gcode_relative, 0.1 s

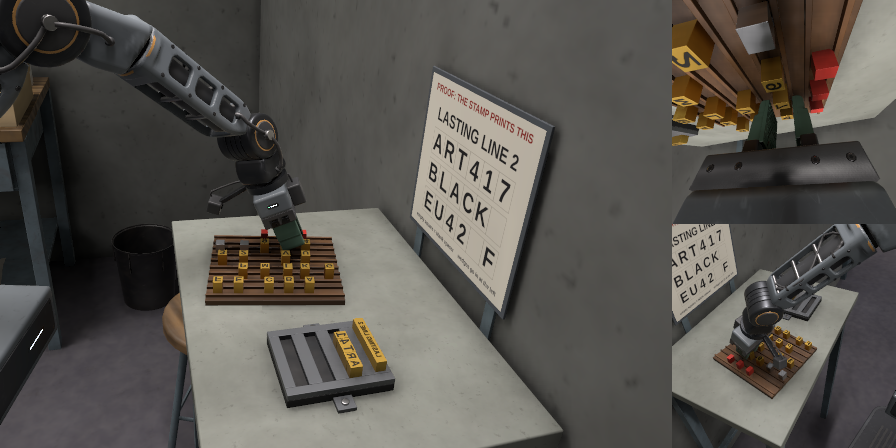R 528 324 903, 39 3 -92, -6 100 1, 23. Camera 512 -533 1369, 9 89 -45, 99 -6 8

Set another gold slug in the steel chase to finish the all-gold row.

G91 G1 X0.0 Y0.0 Z0.0 A0.0 B0.0 C0.0 S0.0
